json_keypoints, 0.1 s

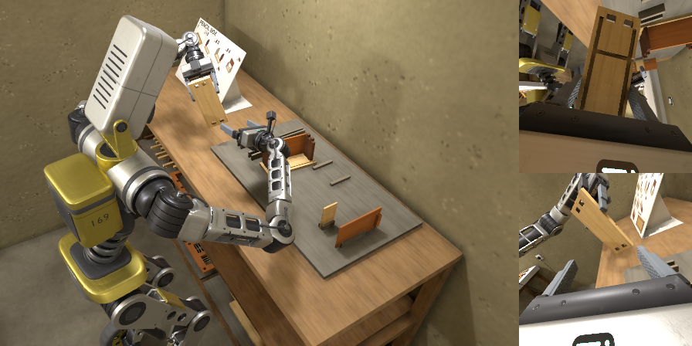R 487 69 203, 3 99 -12, 97 -6 -25, 104. L 487 249 242, -27 -78 -57, 79 -51 32, 79. Base. Camera -267 -839 1014, 52 55 -65, 75 -66 5
{"right": {"points": [483.6, -50.2, 217.6, 427.1, 72.5, 219.1, 546.8, 65.4, 187.6]}, "left": {"points": [519.1, 341.9, 310.0, 526.1, 223.3, 257.5, 447.1, 274.4, 225.5]}, "base": [0.0, 0.0, 0.000]}

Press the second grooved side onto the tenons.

{"right": {"points": [483.9, -50.7, 218.2, 427.4, 72.0, 219.6, 547.1, 64.8, 188.1]}, "left": {"points": [522.7, 337.1, 301.0, 528.6, 217.5, 255.6, 451.1, 255.6, 233.0]}}
